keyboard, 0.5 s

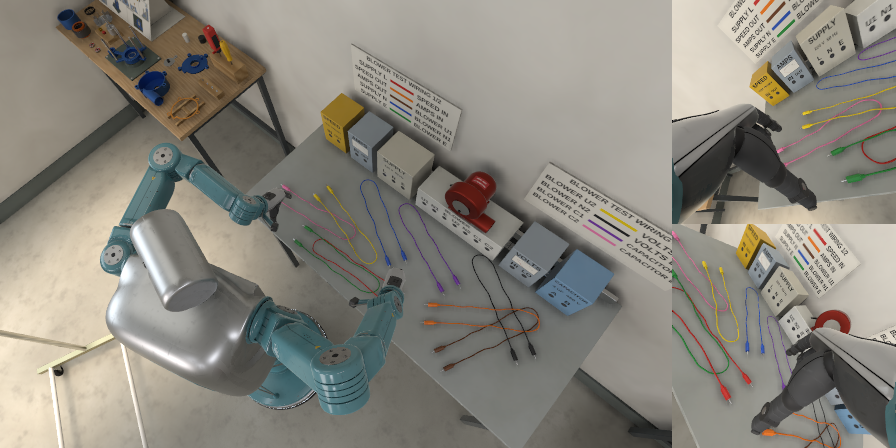R 45 1153 306, 2 100 -2, 37 1 93, 72, tips 15 -12 123, 16 105 124, 6 43 74. L -304 1162 583, 0 100 0, -40 0 -92, 72, tips 15 12 123, 16 -105 124, 6 -44 74. Base. Camera 1358, -10 91 41, 99 11 0

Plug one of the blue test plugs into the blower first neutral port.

R> d17 f19 w23 k7 q16 l7 x1 L> x1
